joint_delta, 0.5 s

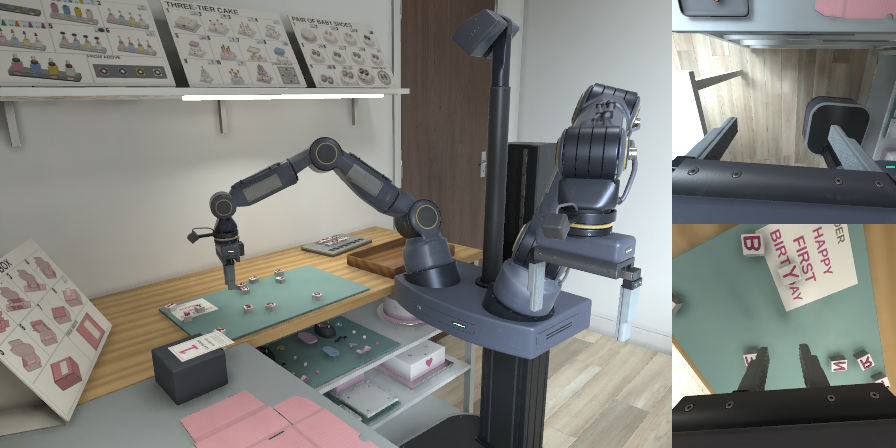R joints 15 45 -10 60 -12 68 -6, 570 -426 882, 0 0 -100, -21 -98 0, 36. L joints 21 14 -3 76 -18 82 -23, 419 463 1053, 0 0 -100, 0 -100 0, 110. Torso joints 468. Base. Camera 1027 762 1339, -56 -80 -23, -81 58 -4

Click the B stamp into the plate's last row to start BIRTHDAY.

R500498500504500498500500 L500498500502500500500500 B596509498
